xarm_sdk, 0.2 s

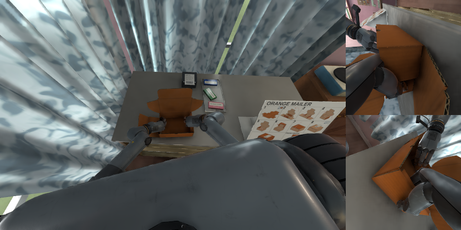R 388 -210 820, 40 -16 -90, 24 97 -6, 8, tips 16 33 123, 24 58 124, 6 58 124, -14 62 121. L 450 -13 813, 74 -20 -64, 26 97 0, 0, tips 14 -40 122, 24 -53 125, 6 -53 123, -13 -52 121. Base. Head -14 62. Camera 110 -16 1529, 46 -11 -88, -24 -97 0
right.set_servo_cartesian([388.4, -209.9, 820.3, -175.9, 24.9, 167.7])
right.set_gripper_position(72)
right.move_thumb(16.1, 33.5, 123.4)
right.move_index(24.5, 57.7, 124.0)
right.move_middle(5.6, 58.4, 124.3)
right.move_ring(-13.9, 62.1, 120.7)
left.set_servo_cartesian([449.7, -12.8, 812.8, -179.9, 50.2, 164.9])
left.set_gripper_position(0)
left.move_thumb(13.9, -40.1, 122.4)
left.move_index(24.0, -53.3, 125.1)
left.move_middle(5.6, -53.0, 123.2)
left.move_ring(-13.0, -52.0, 120.6)
base.move(0.0, 0.0, 0.0)
head.move(-14.1, 61.9)

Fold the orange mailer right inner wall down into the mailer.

right.set_servo_cartesian([384.0, -207.3, 814.7, -173.5, 16.8, 167.5])
right.set_gripper_position(2)
right.move_thumb(16.8, 38.2, 122.6)
right.move_index(24.3, 56.6, 123.6)
right.move_middle(5.6, 57.1, 123.4)
right.move_ring(-14.0, 61.9, 120.6)
left.set_servo_cartesian([448.3, -10.9, 800.5, -180.6, 49.9, 164.0])
left.set_gripper_position(4)
left.move_thumb(22.4, -76.2, 101.8)
left.move_index(22.0, -28.2, 112.4)
left.move_middle(5.6, -43.9, 118.5)
left.move_ring(-13.1, -48.3, 119.0)
base.move(-0.1, 0.0, 0.0)
